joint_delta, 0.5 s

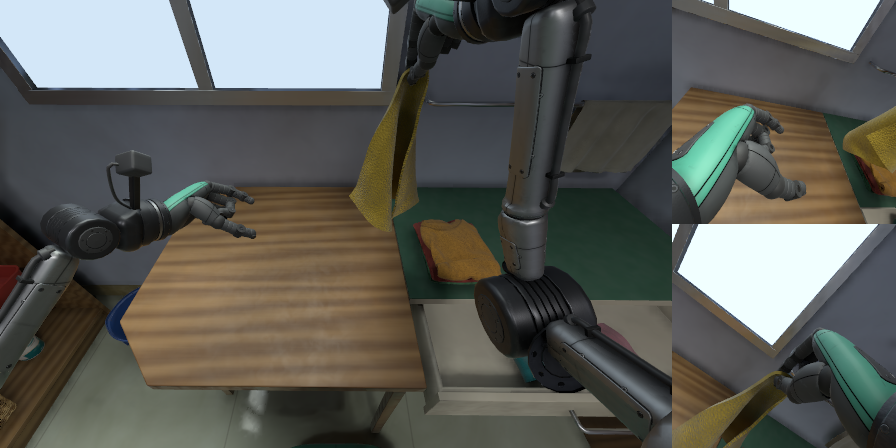R joints 53 4 -14 118 6 -100 13, 545 -113 1257, 48 6 -87, 87 11 49, 0, tips 15 42 124, 17 53 125, 6 45 63, -10 43 56, -22 42 51. L joints 2 40 1 130 53 -57 60, 466 158 1048, 19 -78 -60, -97 -24 0, 51, tips 15 -2 124, 15 -91 125, 6 -44 75, -10 -40 67, -21 -39 60. Torso joints 316. Base. Head 0 41. Camera 109 0 1375, 71 0 -70, 0 -100 0

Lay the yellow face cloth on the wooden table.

R511579499464717581471500t505532482i507468480m500500500r500500500l500500500 L499479483507480514513494t500496500i500503500m500500500r500500500l500500500 B500500500 E500500
